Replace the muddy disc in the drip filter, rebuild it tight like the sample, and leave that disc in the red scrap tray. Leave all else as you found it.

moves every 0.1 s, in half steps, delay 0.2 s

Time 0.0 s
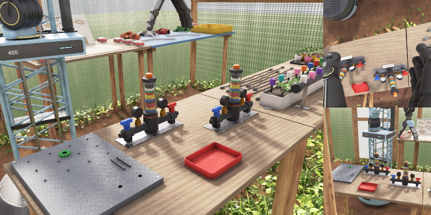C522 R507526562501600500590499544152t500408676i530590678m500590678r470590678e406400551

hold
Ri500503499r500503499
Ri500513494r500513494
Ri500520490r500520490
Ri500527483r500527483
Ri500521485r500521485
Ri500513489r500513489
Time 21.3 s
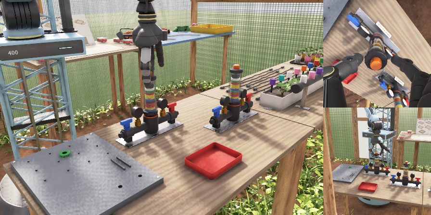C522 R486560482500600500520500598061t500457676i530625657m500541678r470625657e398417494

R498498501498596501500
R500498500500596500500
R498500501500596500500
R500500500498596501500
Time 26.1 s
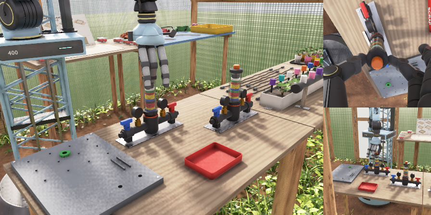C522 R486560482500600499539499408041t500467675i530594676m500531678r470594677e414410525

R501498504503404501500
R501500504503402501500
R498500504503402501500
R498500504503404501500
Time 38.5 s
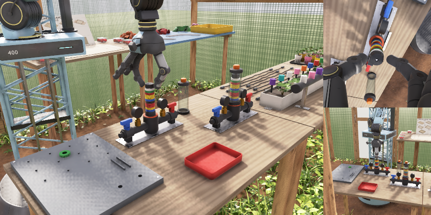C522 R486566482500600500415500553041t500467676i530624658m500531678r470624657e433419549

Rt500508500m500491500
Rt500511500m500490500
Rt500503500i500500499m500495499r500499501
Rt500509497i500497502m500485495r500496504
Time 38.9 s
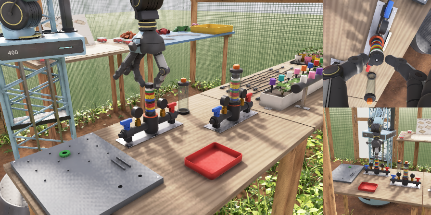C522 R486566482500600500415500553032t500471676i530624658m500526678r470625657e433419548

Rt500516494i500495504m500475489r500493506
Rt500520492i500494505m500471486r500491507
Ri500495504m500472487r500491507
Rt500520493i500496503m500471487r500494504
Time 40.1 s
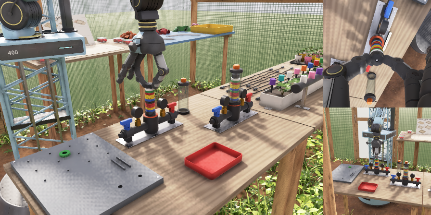C522 R486566482500600500415500553021t500476675i530608670m500520677r470607670e433419548

hold
Ri500498501r500499500
Ri500498501r500496502
R498496501502484499500r500495503
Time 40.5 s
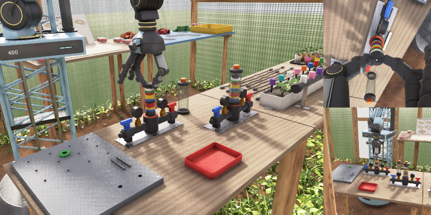C522 R486566482500600500415500553021t500476675i530604673m500520677r470604672e433419548

R498496501502460499500i500498501r500495502
R498498501500434500500
R498496501499414498500
R498496501502406499500i500498501r500497501
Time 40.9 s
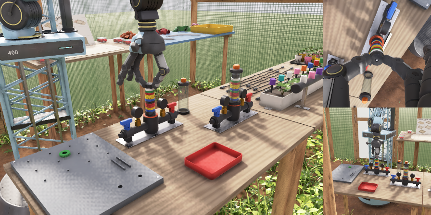C522 R486566482500600501409500540021t500476675i530602674m500520677r470599675e432418546

R498498501502404499500
R498498501500402500500
R498496501500398500500
R498496501502398499500
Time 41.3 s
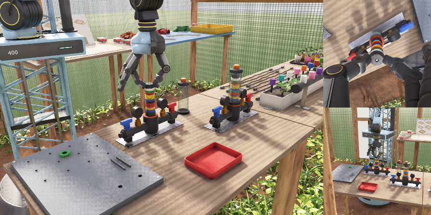C522 R486566482500600500403500474021t500477675i530600674m500520677r470596676e427415539

R498498501502398499500
R499498503502398499500
R499496503502398499500
R499498503502398499500
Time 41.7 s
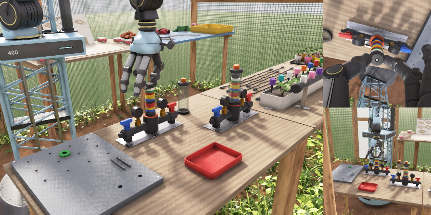C522 R486566482500600500448500414021t500477675i530600675m500520677r470595676e422414530

R499498503502396499500
R498496501502396499500
R498498501502398499500
R498498504502398499500e472502454
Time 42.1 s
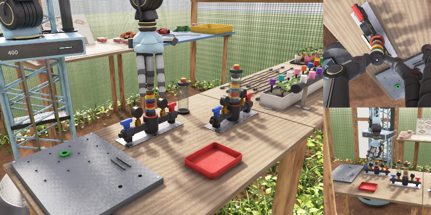C522 R486566482500600500523500403021t500477675i530600675m500521677r470595676e417413522

R498498504503398501500
R497498502501398502500
R498498504500398500500
R497498502503398501500
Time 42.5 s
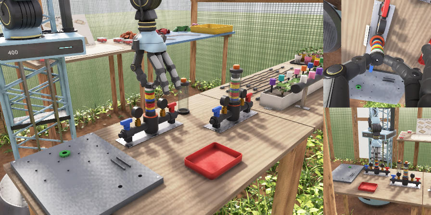C522 R486566482500600500584500447021t500477675i530600675m500521677r470595676e412414513

R497498502503400501500
R497498502501402502500
R497498502500404500500
R497498502501404502500
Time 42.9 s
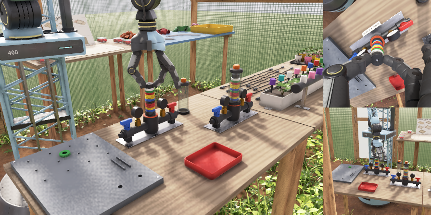C522 R487566482500600500598500520021t500477675i530600675m500521677r470595676e407415504

R497498502501402502500
R497498502501402502500
R497498502502402499500
R497498502502402499500
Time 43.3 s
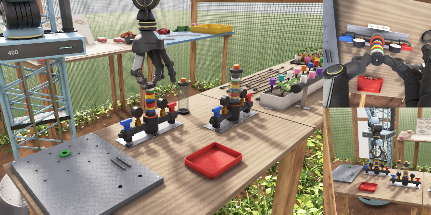C522 R487566482500600500559500580021t500477675i530600675m500521677r470595676e402418495

R497498502500402500500e474526453
R497498502500404500500
R497498502500406500500
R498498501500406500500
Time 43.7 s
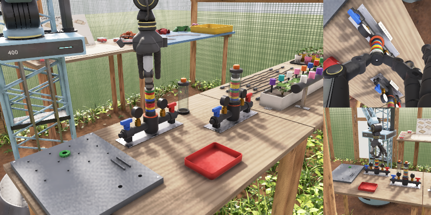C522 R487566482500600500490500599021t500476675i530600675m500520677r470595676e397423486

R498498501500406500500
R498498501500406500500
R498498501500414500500
R498498501500428500500
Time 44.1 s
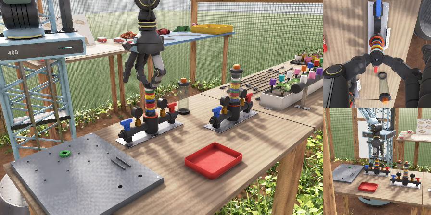C522 R486566482500600500427500568021t500476675i530600675m500520677r470595676e392429477

R498498501500452500500
R498498501500478500500
hold
hold
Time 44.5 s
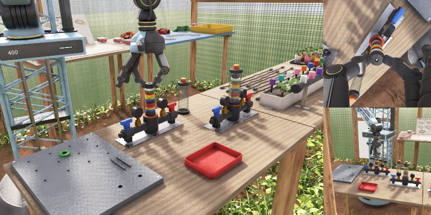C522 R486566482500600500402500521021t500476675i530600675m500520677r470595676e389434471

R500500500500500500500
hold
hold
hold
Rt500517494i500499500m500475490
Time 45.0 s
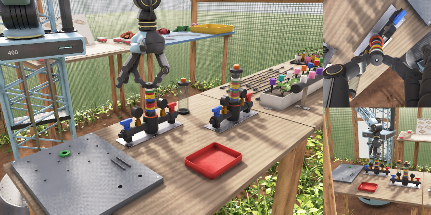C522 R486566482500600500402500519021t500476675i530600675m500520677r470595676e389435470

Rt500507498m500489497
Rt500499500i500501500m500499500
Rm500501500
hold
Rt500499500i500499500
Rt500498500m500501500
Rt500494500i500506496m500507500r500507497
Rt500493500i500515491m500509500r500518490
Rt500495500i500516490m500506500r500520488
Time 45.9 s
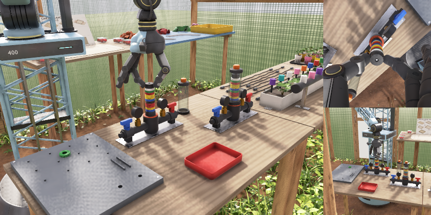C522 R486566482500600500402500519026t500473675i530599675m500523678r470595676e389435470

Rt500498500i500514490r500518488
Ri500510492r500513491
R500498500500502500500i500508493r500508493
R498498501500522500500r500504496
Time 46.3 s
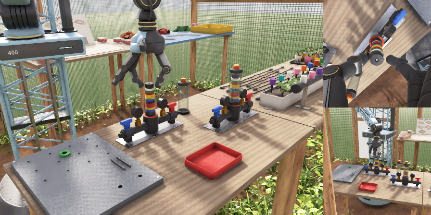C522 R486566482500600500402500519039t500468676i530616665m500530678r470615664e389435470

R498498501500548500500i500503497r500503497
R498500501500570500500i500502498r500503497
R500500500500584500500r500503497
R500498500500590500500r500503497
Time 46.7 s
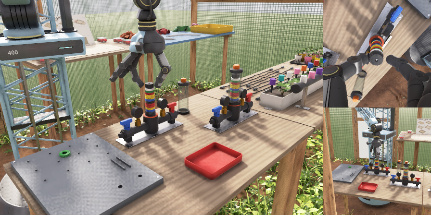C522 R486566482500600500407500536039t500468676i530623658m500530678r470620661e390433472

R500498500500592500500r500503497
R500498500498592501500r500503497
R500498500498592501500r500503497
R500500500500592500500r500503497
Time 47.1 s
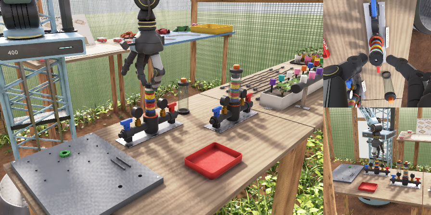C522 R486566482500600501449500586039t500468676i530624657m500530678r470618663e394426481

R500500500500594500500r500504496
R499498498498596501500
R498498501498596501500r500506495
R498500501500596500500
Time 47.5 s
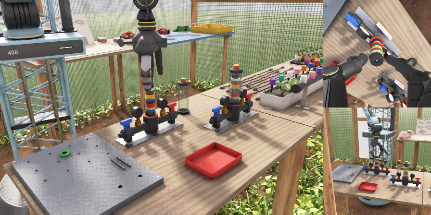C522 R486566482500600501518499598039t500468676i530625657m500530678r470616665e399421490

R500500500500596500500
R500498500498596501500r500505496
R500498500498596501500r500505496
R500500500500596500500r500505496
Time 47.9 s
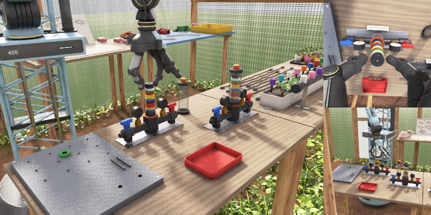C522 R486566482500600501580500560039t500468676i530625657m500530678r470618663e404417499

R499500498499596498500r500504496
R500498500498596501500
R499498503498596501500
R500500500500596500500
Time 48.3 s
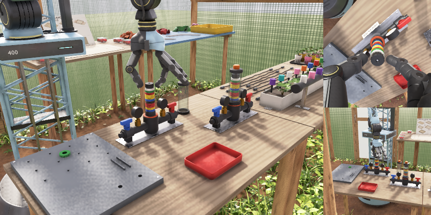C522 R486566482500600500600500490039t500468676i530625657m500530678r470623659e409414508

R498500501500596500500
R500500500498596501500
R500500500498596501500
R500498500500596500500
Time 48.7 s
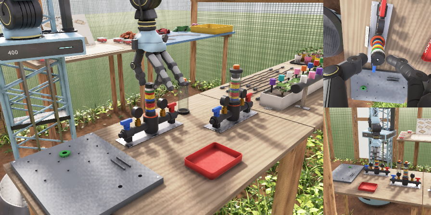C522 R486566482500600501567500425039t500468676i530625657m500530678r470624657e413413516

R500498500500596500500
R500500500498596501500
R501500502498596501500e519502533
R500500500498596501500
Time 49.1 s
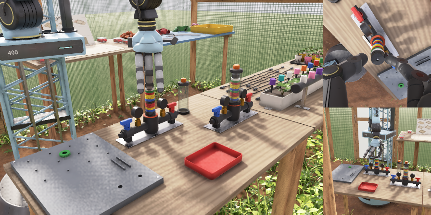C522 R486565482500600501499501400039t500468676i530625657m500530678r470624657e418413525

R497500499500596500500
R501500502500596500500
R500500500498596501500
R500500500498596501500
